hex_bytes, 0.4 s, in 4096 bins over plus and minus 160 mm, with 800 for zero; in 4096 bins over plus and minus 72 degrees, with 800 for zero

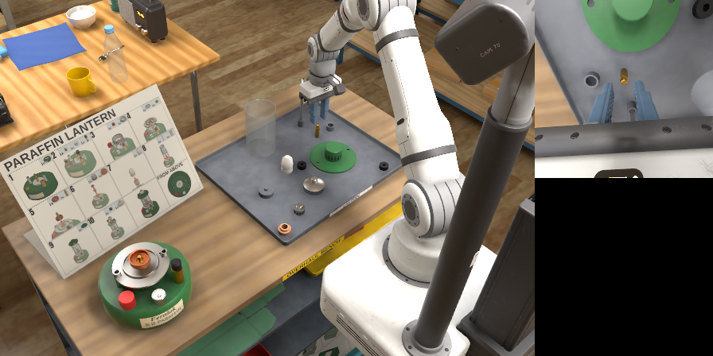R 145 996 1290, 0 100 -1, -83 -1 -55, 26. Base. Camera 1074, 0 69 72, 100 0 0

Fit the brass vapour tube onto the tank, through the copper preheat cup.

7FE7F78F5800800800C45800800800
